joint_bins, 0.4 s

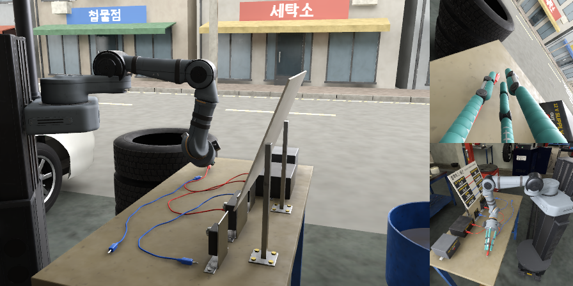R joints -14 40 86 107 -62 -78 97, 569 164 41, 39 82 -42, 19 38 91, 28. Torso joints 860. Base. Camera 154 -1252 461, 29 93 -23, 95 -30 1

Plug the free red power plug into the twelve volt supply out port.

128 119 141 107 129 127 137 1 128 128 128 128
